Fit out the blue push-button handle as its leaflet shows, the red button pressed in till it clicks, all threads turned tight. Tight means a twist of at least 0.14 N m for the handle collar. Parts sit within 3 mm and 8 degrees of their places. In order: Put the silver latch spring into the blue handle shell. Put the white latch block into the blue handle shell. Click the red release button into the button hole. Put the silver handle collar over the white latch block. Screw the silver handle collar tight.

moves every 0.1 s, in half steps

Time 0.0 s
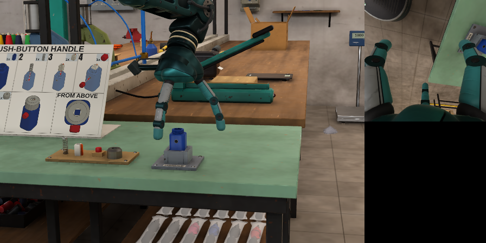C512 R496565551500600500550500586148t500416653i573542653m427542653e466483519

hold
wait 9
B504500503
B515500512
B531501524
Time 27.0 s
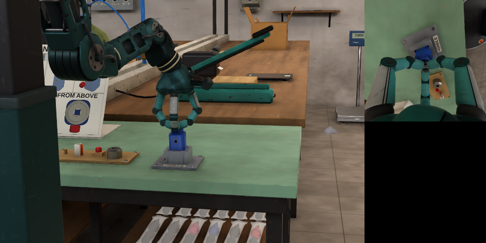C512 R494580602500600500410500457009t500488635i511507635m489506636e448528536

R498498502i496494497m504495497
Ri496494496m504495496
R498502502i495493496m504495497
R498504502i495493496m504495497
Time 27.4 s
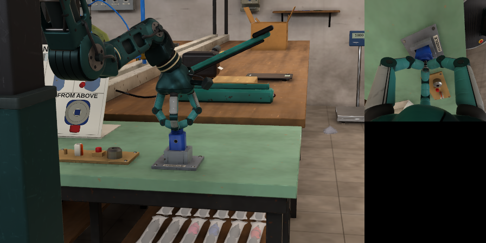C512 R494580603500600500410500457009t500488635i511507636m489506636e448528537

R498506502i495493496m504495497
R498506500i496493496m504495497
Rt500504497i496493496m504495497
R498504500i496493496m504495496
R498502502i496493496m504495496
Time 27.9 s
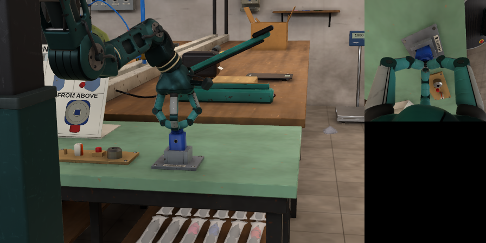C512 R494580603500600500410500457009t500488635i511507635m489506636e448528537

R499502504t500505497i496493497m504495497
R497500505i496493496m504495497
R499498504i496493496m504495497
R500500502i496493496m504495497
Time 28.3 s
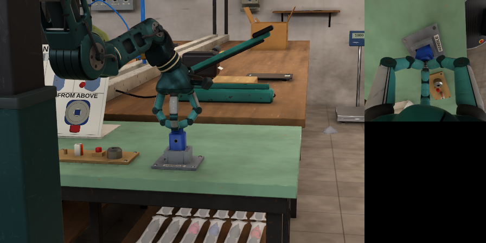C512 R494580603500600500410500457009t500488635i511507635m489506636e448528537

R502502500i496493496m504495497
R500504498i496493496m504495496
R500506498i496493496m504495496
R500506500i496493497m504495497
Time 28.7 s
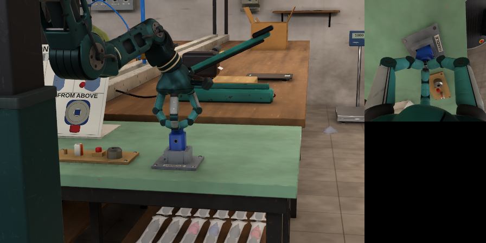C512 R494580603500600500410500457009t500488635i511507635m489506635e448528537

Rt500504497i496493496m504495497
Ri496493496m503495497
R499502504i496493496m503495497
R500502500t500505497i496493497m503495497
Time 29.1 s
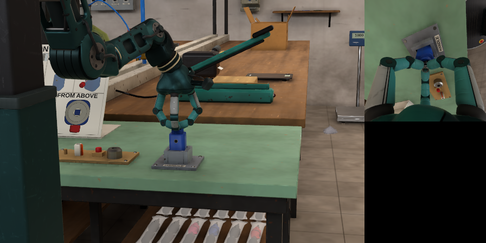C512 R494580603500600500410500457009t500488635i511507635m489506635e448528537

Ri496493497m503495497
R500504498i496493497m503495497
R500504500i496493496m503495497
R500506500i496493497m503495497
Ri496493497m503495497
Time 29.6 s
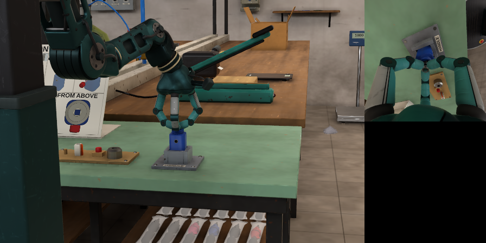C512 R494580603500600500410500457009t500488635i511507635m489506635e448528537

R500502502i496493496m503495497
Ri496493497m503495498
R502504502i496493497m503495498
Ri496493497m503495498
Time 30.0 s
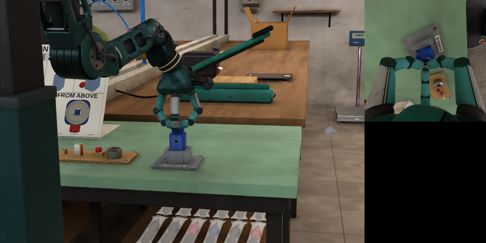C512 R494580603500600500410500457009t500488635i511507635m489506635e448528537

Ri496493497m503495498
Ri496493496m503495497
R502504502i496493496m503495497
R505502503i496493496m503495497
R504500501i496493497m503495498
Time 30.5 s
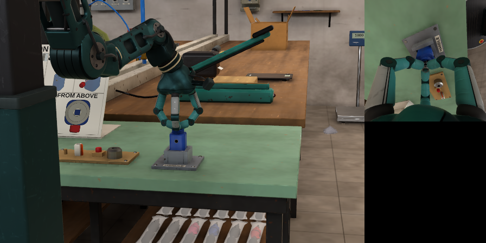C512 R495580603500600500410500457009t500488635i512507635m489506635e448528538

R502502500i496493497m503495498
R500504500i496493496m504495497
R500506500i496493496m504495497
Ri496493496m504495497
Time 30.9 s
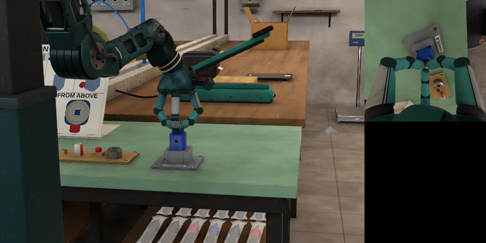C512 R495580603500600500410500457009t500488635i512507635m489506635e448528537

R504504501i496493497m503495498
R502502500i496493497m503495498
Ri496493497m503495498
Ri496493496m504495497
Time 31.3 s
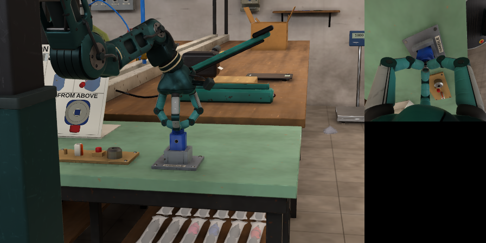C512 R495580603500600500410500457009t500488635i512507635m489507635e448528537

R500504500i496493496m504495497
R500506500i496493496m504495497
R502506500i496493497m504495497
R504502499i496493497m503495498
R502502500i496493497m503495498
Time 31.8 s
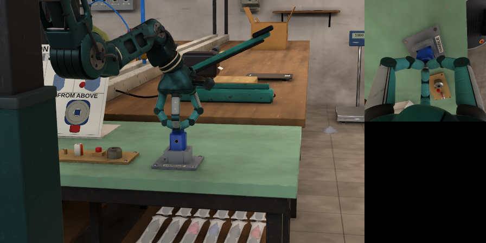C512 R495580603500600500410500457009t500488635i511507635m489507635e449528537

Ri496493496m504495497
R500504498i496493496m504495497
R500506498i496493496m504495497
Ri496493497m504495497
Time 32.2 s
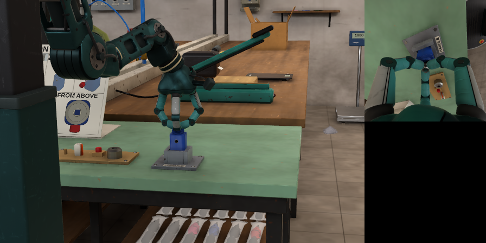C512 R495580603500600500410500457009t500488635i511507635m489507635e448528537

R502506498i496493497m504495497
R503504495i496493497m503495497
R503502495i496493497m504495498
Ri496493497m504495498
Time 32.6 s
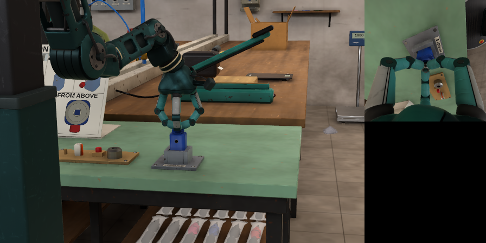C512 R495580603500600500410500457009t500488635i511507635m489507635e449528537

R501500496i496493496m504495497
R499500494i496493496m504495497
R499498496i496493496m504495497
R498498498i496493496m504495497
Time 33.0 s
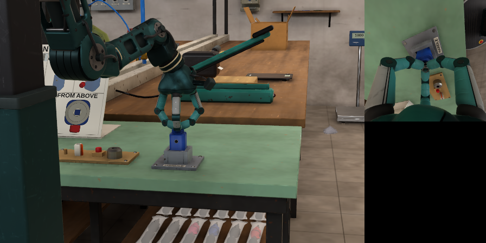C512 R495580602500600500410500457009t500488635i511507635m489507636e448528536

R498500500i496493496m504495497
R498504500i496493496m504494497
Ri496493496m504494497
R500506500i496493496m504495497
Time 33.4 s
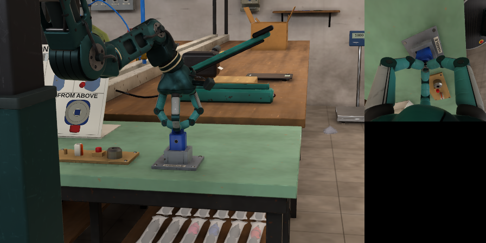C512 R495580602500600500410500457009t500488635i511507635m489507635e448528536

Ri496493496m504495497
R498504498i496493496m504495497
R495500497i496493496m504495497
R496502499i496493496m504495497
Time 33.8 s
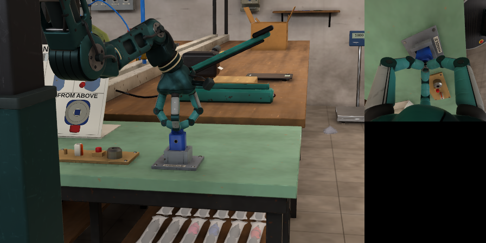C512 R495580602500600500410500457009t500488635i511506635m489507635e448528536

Ri496494496m504495497
Rt500504498i496494497m504495497
Ri496494497m504494497
Ri496494497m504494497
Ri496495496m503495497
Rt500502499i498497499m501498499
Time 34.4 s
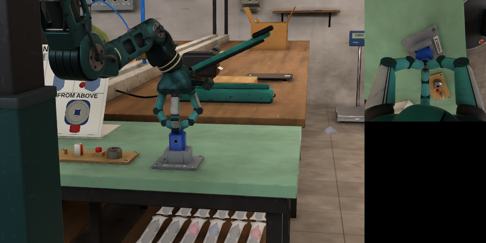C512 R494580602500600500410500457009t500488635i511507635m489506635e448528536

Rt500499500i500500501m499500500
Ri501501500
Rt500498500i502501500m499501500
Rt500498500i502501500m498501500
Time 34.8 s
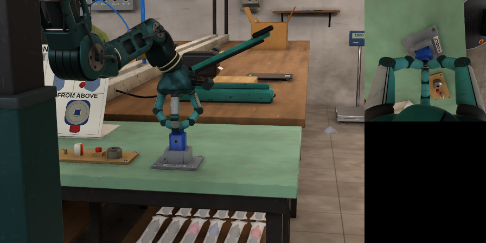C512 R494580602500600500410500457012t500486635i512507636m488507635e448528536

Rt500496500i504502500m496502500
Rt500494501i505503501m494503501
Rt500493501i505503501m494503501
Ri505503501
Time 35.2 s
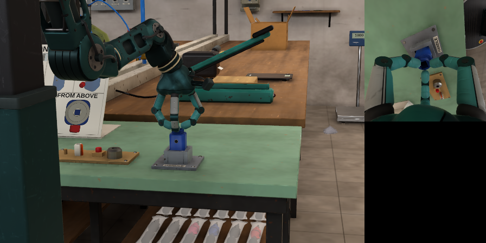C512 R494580602500600500410500457024t500480635i517510636m483510635e448528536

Rt500496502i503502501
Ri500500501m499500501
Ri499499500m501500500
hold
Rt500498502m501499500
Rt500499503
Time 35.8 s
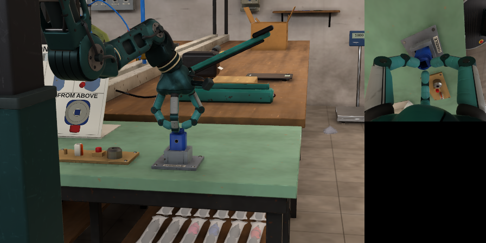C512 R494580602500600500410500457026t500478636i518510637m482511636e448528536

R498484500
R494462501
R464458513t500501500
R417472526500498500500t500500498i501500500m499501500
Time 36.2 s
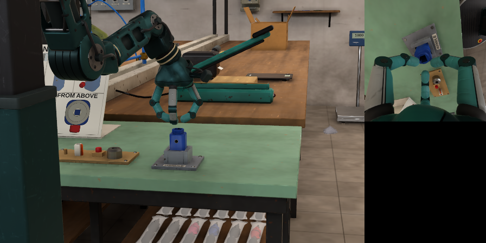C512 R492574603500600500410500457026t500478638i518510636m482510636e447528537

R384494532500490500500t500499498i502501500m498501500
R372510534500482500500
R370522535500474500500
R373526536500470502500
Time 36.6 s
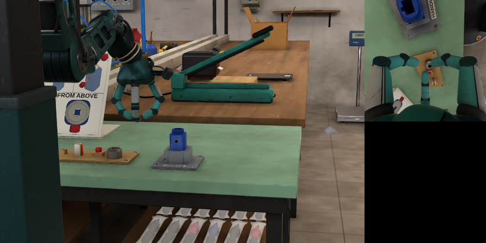C512 R467575610501600500415501447029t500477636i520511637m481511636e439529537

R376526534500468502500
R376526534500468502500
R386526532500474502500
R401528527500480502500
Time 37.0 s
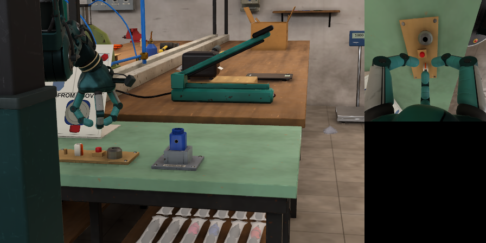C512 R442581617501600500428500430030t500477636i520512637m480511636e432529539

R428524520500488502500
R454520513
R477512508
R492506501
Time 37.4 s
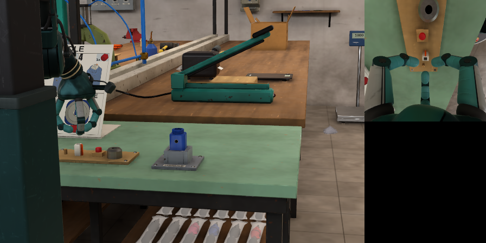C512 R431585620500600500432500427030t500477636i520512637m480511636e429527542

hold
hold
R500500500
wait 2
R500516500
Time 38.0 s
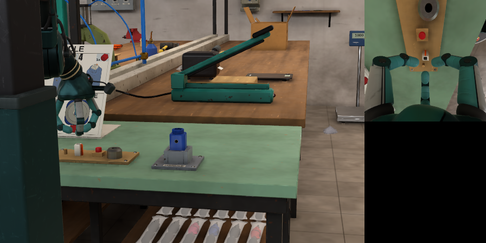C512 R431585620500600500432500427030t500477636i520512637m480511636e429527542

R500532500
R500540498
R500536500
R500530500
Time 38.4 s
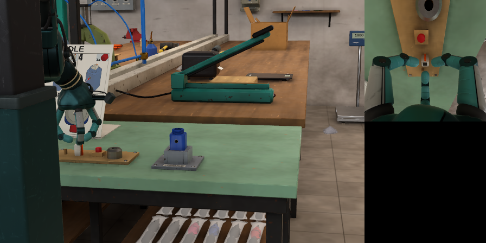C512 R431592620500600500432500427030t500477636i520512637m480511636e429527542

R500524500
R500514500
hold
hold
Rt500504500i497499500m502499500
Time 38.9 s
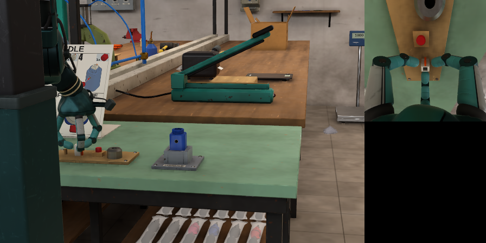C512 R431595620500600500432500427030t500477636i520512637m480511636e429527543

Rt500506500i496497500m504498500
hold
Rt500504500i495497500m504498500
Rt500503500i495497500m504498500
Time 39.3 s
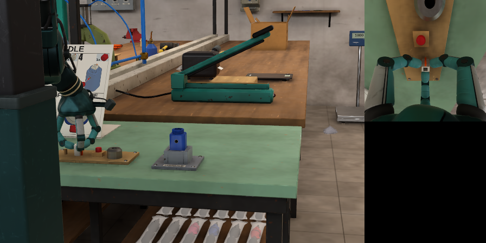C512 R431595620500600500432500427020t500483637i516509637m484509636e429527542

Rt500499500i500500499m504498500
Ri501500499m504498500
Rt500501499i497498498m502499499
Rt500505498i493496497m503498497
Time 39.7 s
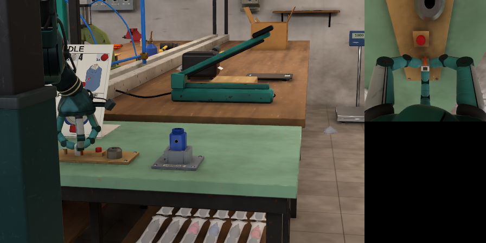C512 R431595620500600500432500427018t500482637i516509637m487507637e429527542

hold
Rt500504498
hold
Ri495496497
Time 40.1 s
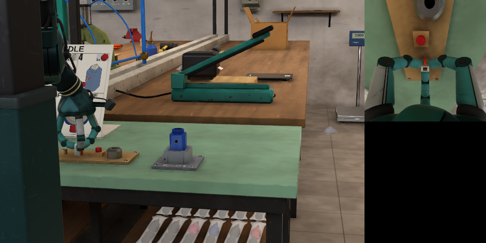C512 R431595620500600500432500427016t500483637i514508637m487507636e429527542

Ri495496497
hold
R500496500
R500474500
R502452500500506500500
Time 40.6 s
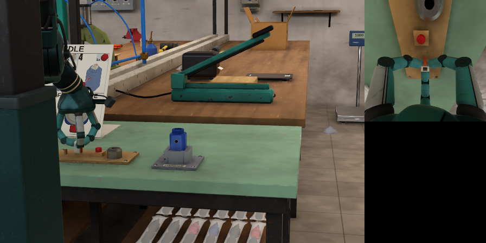C512 R431592620500600500432500427016t500483637i514508637m487507636e429527542

R512446498503530507500
R523456494505554513500t500504497i495495496
R531470490506572519500t500505497i494495496m503498498
R531482490506578519500i493494495m504497497
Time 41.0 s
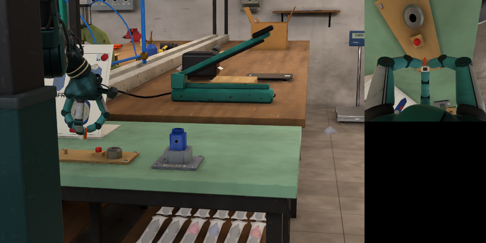C512 R435584619491599506409494459015t500483636i514508636m487507636e430527542

R532488488506578519500t500505497i493494496
R530490488508578519500i493494496m504497497
R530490488508578519500i494494495
R530492488508580519500i494494495
